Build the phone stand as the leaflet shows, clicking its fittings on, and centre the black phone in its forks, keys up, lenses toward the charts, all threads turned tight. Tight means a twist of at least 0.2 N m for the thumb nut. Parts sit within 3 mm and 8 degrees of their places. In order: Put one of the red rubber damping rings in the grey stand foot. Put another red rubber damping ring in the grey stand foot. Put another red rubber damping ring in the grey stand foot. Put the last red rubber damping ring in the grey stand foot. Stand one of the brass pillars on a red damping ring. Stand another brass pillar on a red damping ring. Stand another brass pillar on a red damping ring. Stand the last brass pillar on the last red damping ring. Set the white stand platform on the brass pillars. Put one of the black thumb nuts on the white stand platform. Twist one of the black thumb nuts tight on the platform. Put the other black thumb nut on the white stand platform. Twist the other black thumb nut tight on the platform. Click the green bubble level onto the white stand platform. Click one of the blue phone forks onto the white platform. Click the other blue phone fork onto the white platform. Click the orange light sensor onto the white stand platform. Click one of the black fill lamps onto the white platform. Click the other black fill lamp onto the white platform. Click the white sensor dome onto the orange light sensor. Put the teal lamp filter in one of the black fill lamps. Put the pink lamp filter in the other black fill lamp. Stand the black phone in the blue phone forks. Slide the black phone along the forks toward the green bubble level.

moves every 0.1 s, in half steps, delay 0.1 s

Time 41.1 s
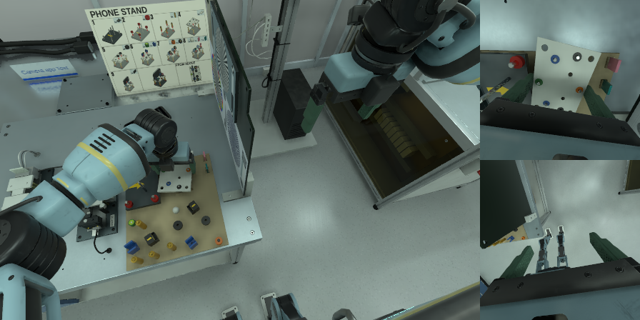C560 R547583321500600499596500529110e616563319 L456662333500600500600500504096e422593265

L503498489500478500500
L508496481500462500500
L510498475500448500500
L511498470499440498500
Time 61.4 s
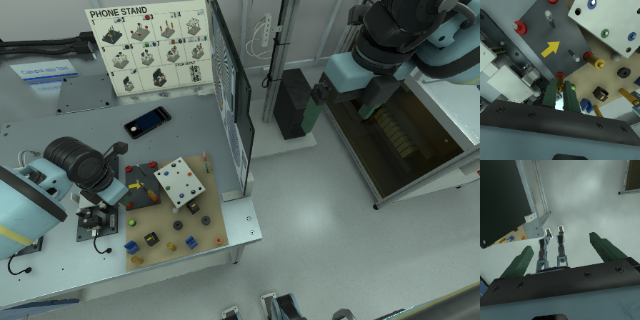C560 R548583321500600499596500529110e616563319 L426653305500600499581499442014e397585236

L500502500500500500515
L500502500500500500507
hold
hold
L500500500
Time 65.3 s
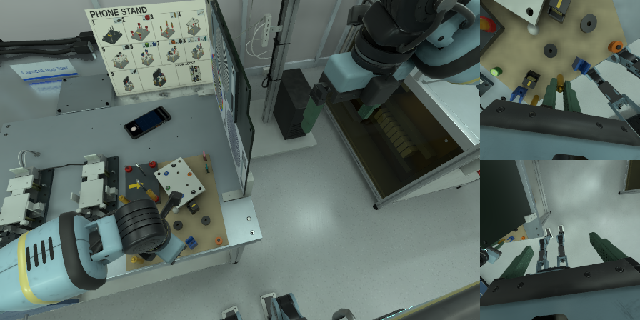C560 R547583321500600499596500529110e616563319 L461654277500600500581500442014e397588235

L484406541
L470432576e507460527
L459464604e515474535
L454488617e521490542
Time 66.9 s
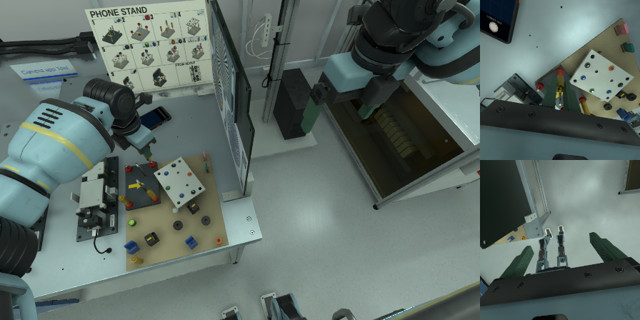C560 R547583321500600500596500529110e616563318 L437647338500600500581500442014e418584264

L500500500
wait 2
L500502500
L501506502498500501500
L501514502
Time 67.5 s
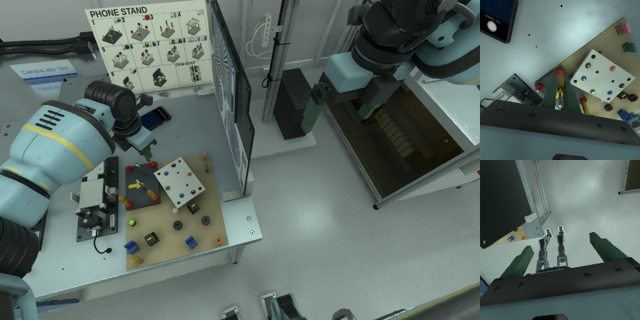C560 R547583321500600499596500529110e616563318 L437647338500600500581500442014e418585264

L500520500
L500524500
L500524500
L500518500
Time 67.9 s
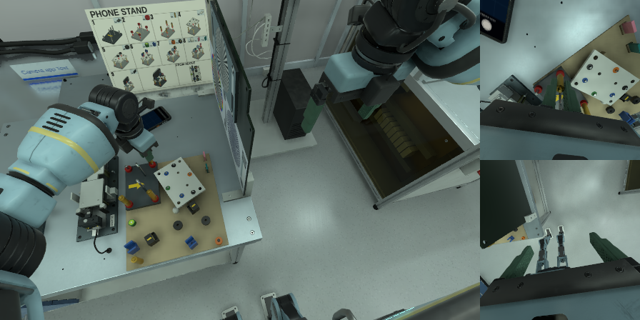C560 R548583321500600499596500529110e616563318 L437652338499600499581500442014e419587264

L501508502
hold
hold
hold
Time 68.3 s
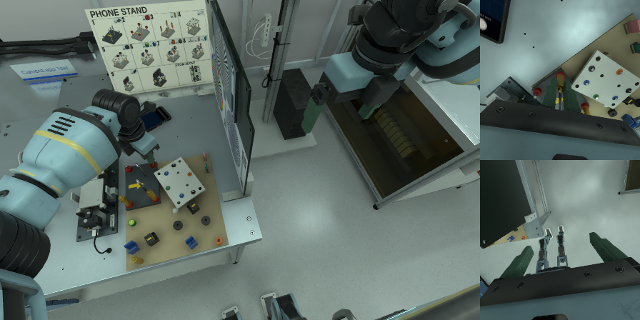C560 R547583321500600500596500529110e616563318 L437653338499600499581500442014e420587265

L501502502499500498515
L501502502500500500507
L500502500
hold
L498490499
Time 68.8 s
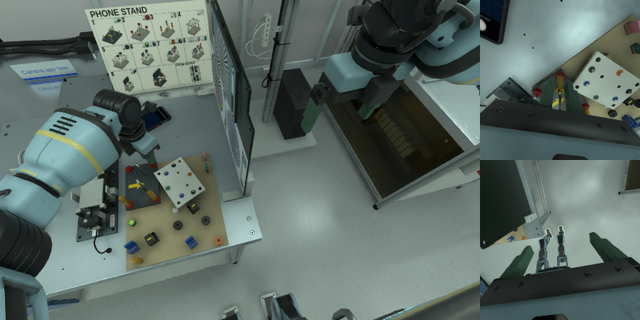C560 R548583322500600499596500529110e616563318 L437654338499600499581500442021e420588265

L500474500
L500452494499498498503e486472493
L502432483499494498500
L502436454500488500500
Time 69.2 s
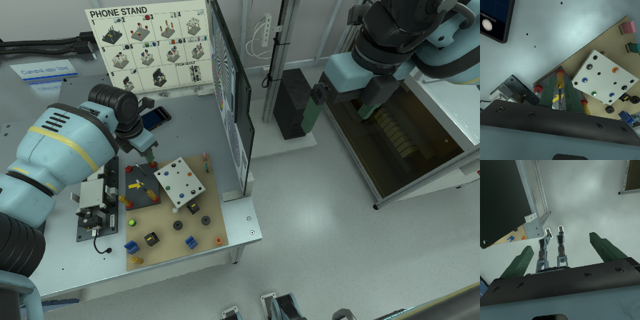C560 R548583322500600499596501529110e616563318 L437646337500600499582499443024e417583263

L505466418500478500500
L504490389500468500500
L507500376500464500500e431498411
L509502369499462498500e439496409
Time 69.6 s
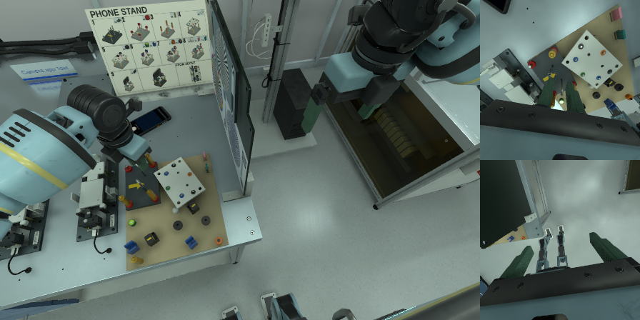C560 R547584322500600499596501529110e616563319 L438639319499600500591501459024e403581247

L509502369498462499500e448498406
L509502369498462499500e456498404
L509502369499462498500e462496402
L508506374499464498500e469496405
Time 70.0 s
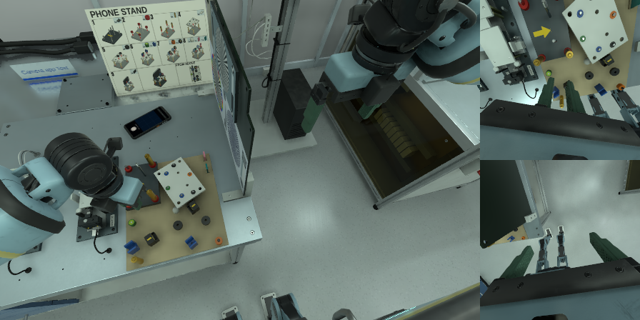C560 R548583321500600500596501529110e616563318 L440639291500600500599500486024e393580227

L507510386498468501500
L504526414498476501500
L502552454498486499500
L502558483
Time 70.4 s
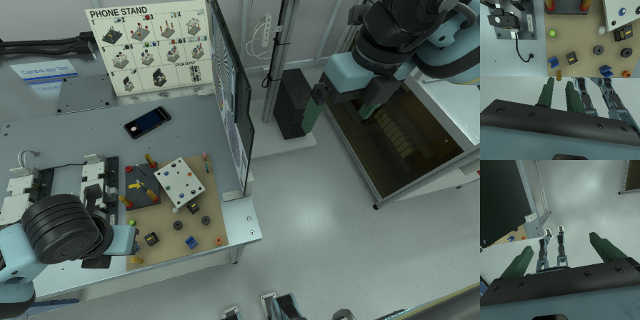C560 R548583321500600500596501529110e616563319 L441643270499600500600501506024e389581213

L501540496
L500520500500500500500
hold
hold
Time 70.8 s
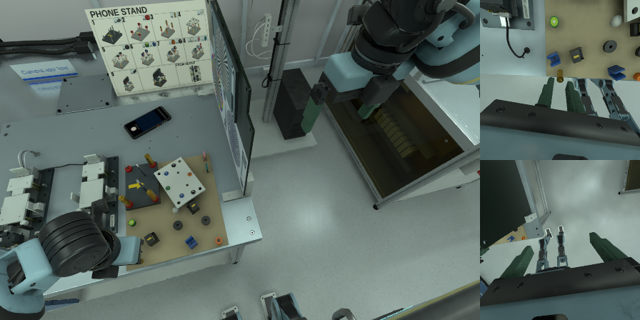C560 R547583322500600499596500529110e616563319 L441651269500600500600500508024e390584213

hold
L500506500
L500514500
L499530498
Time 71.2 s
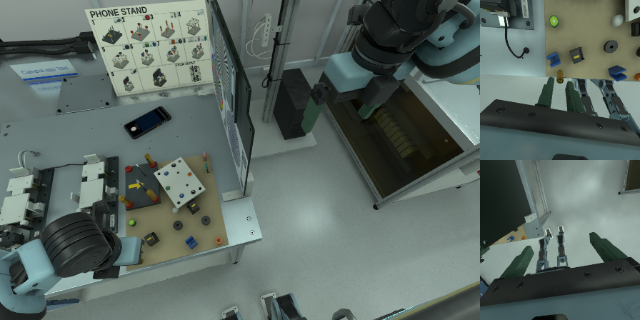C560 R547583322500600499596500529110e616563319 L441652269500600500600500508024e390584213

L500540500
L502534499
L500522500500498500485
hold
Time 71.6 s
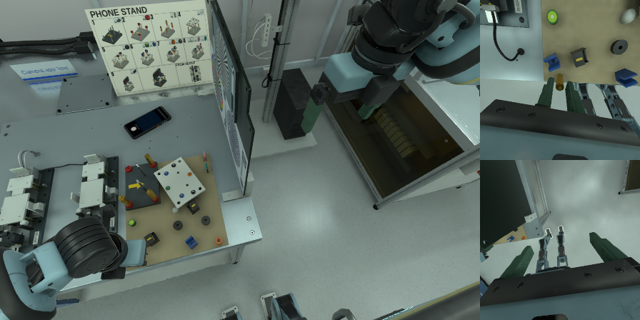C560 R547583322500600499596500529110e616563319 L441659269500600500600500508018e390587214

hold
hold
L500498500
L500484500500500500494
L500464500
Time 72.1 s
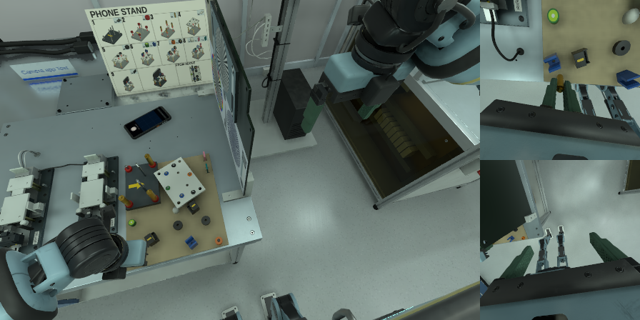C560 R547583322500600499596500529110e616563319 L441658269500600500600500508014e390586213

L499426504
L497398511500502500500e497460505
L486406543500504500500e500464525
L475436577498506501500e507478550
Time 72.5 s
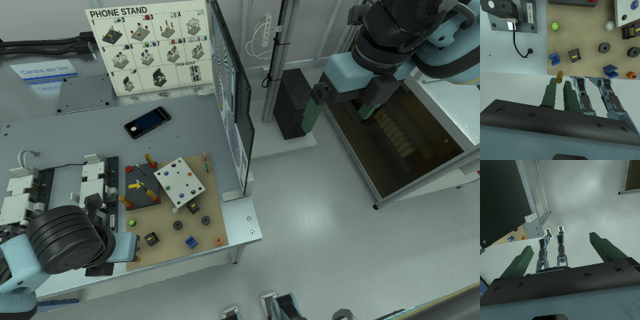C560 R548583321500600500596500529110e616563318 L440640273500600501600500507006e390580214

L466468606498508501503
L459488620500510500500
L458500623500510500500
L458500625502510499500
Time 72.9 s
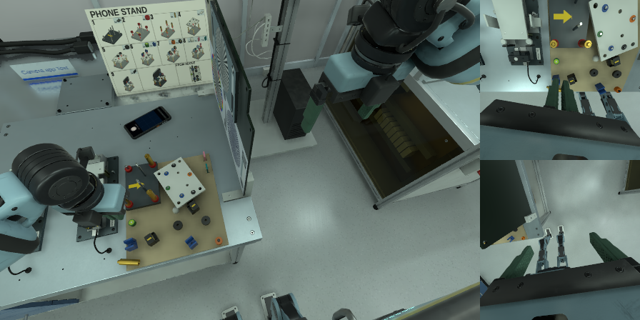C560 R547584322500600499596500529110e616563318 L432636297500600499600500500007e394580230

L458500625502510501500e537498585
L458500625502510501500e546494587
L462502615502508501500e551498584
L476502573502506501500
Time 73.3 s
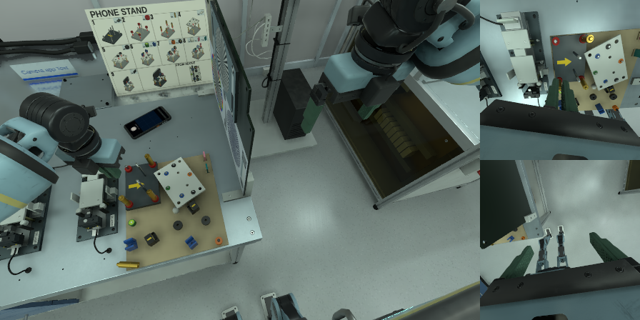C560 R547583322500600500596500529110e616562318 L423636323501600499600499493007e403579249

hold
hold
R499500498 L502500485499510498517
L504500470498522494500
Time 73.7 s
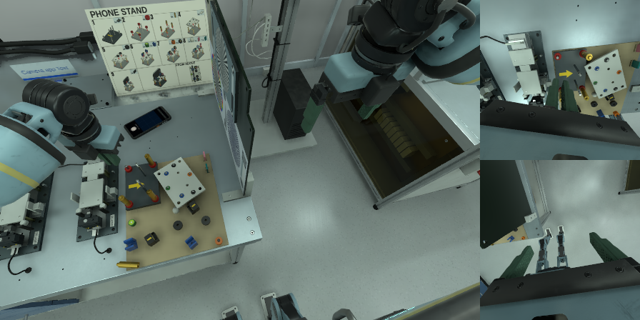C560 R547583321500600500596500529110e616563318 L422636325501600499599499489016e404580250

L509500442501544489500
L513500416504562484500
L515500399506572482500
L516498395509576479500
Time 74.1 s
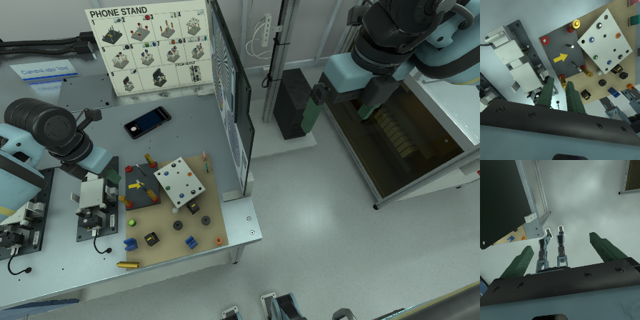C560 R547584321500600499596501529110e616563318 L425636309511599499586490450024e396581235

L518498396511576479500e464494402
L518500396513576480500
L518500396516576481500
L516498396520574480500
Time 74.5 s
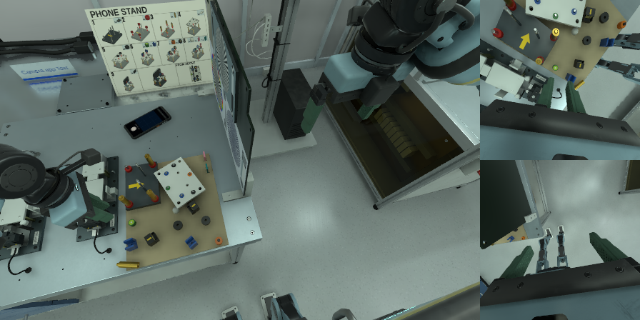C560 R547584322500600499596501529110e616563318 L429636286525597499544488411024e390580214

L515498399520570480500
L515502407520564482500
L510520437515544486500
L504542470508522492500
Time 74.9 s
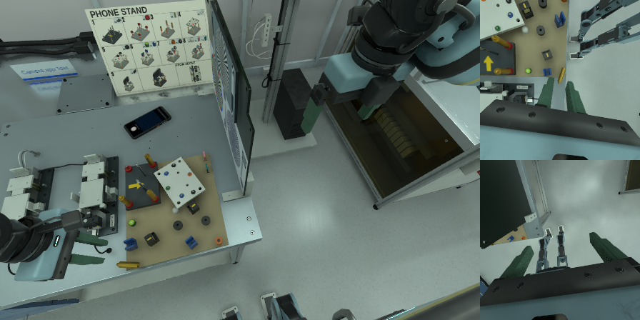C560 R548584321500600500596501529110e616563318 L432637268536593499500499400024e389577195

L501566489501508498500
L499582498500502500500
L500578500
L500564500
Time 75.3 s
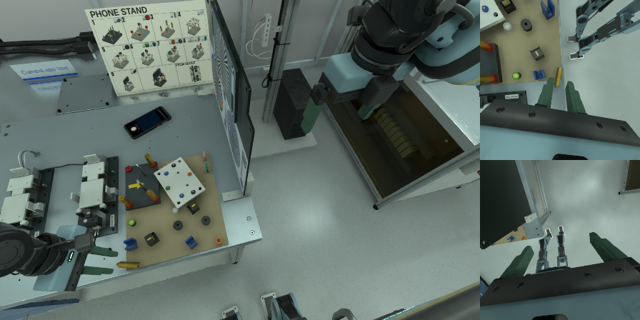C560 R547584322500600499596500529110e616563318 L432653266538593498496500400024e389581196

L500536500
L500514500
hold
hold
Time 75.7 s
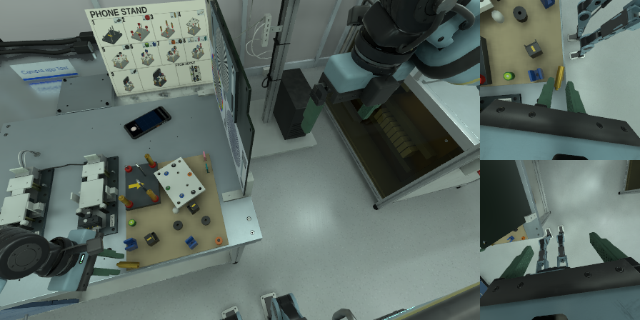C560 R547584321500600500596500529110e616563318 L432657266537593498497500400024e389582197

L498500501
L496504501
L496514501
L498526501
L498532501
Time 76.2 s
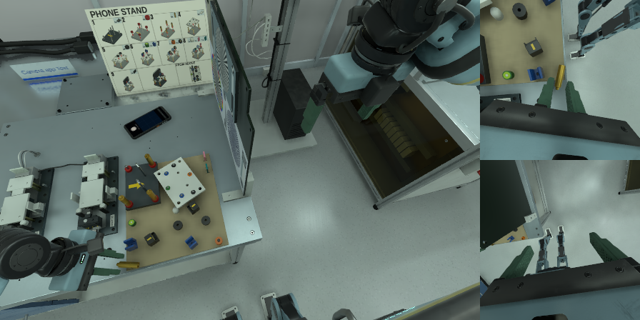C560 R547584321500600499596500529110e616563318 L431660266537593499497500400024e389583198

L498532501e501504510
L500520500
L500506500500500500484
hold
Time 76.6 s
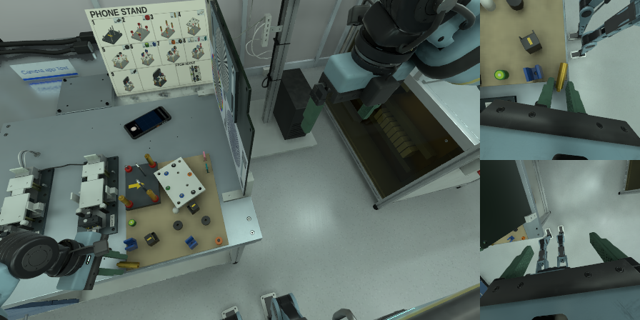C560 R547584322500600499596500529110e616563318 L431665266538593498497500400017e389584199

L500500500
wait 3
L500498500
L500484500
L500466500
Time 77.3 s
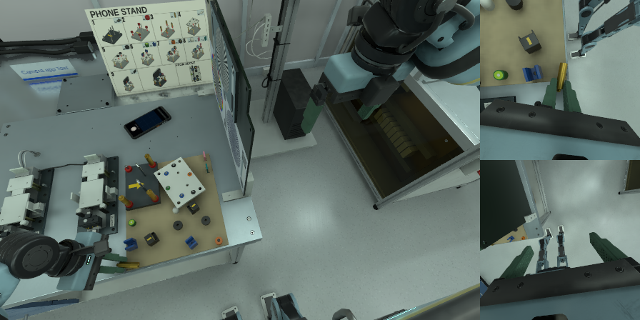C560 R547584322500600499596500529110e616563318 L431664266538593498496500400014e389584199

L500442500
L502428499501500502500
L503448505499500513500
L508480514500500525500
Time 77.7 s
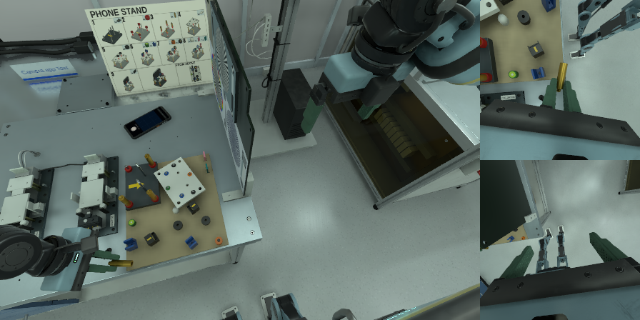C560 R547584321500600500596500529110e616563318 L431651267534594499497500400014e389580197

L512500530500502546500
L515502542501502566500
L519500549502500578500e519532634
L519498549504500580500e538534651
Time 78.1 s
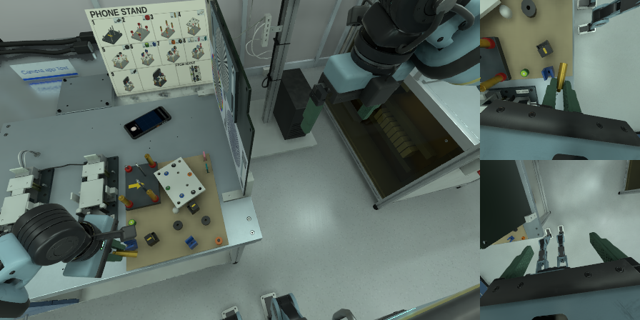C560 R547584321500600499596500529110e616563318 L434651274491600499496499400014e391585216

L519496549504500580500e557528661
L521492548504500580500e577502668
L520490544503500574500e589478659
L521488540503500565500e599458641
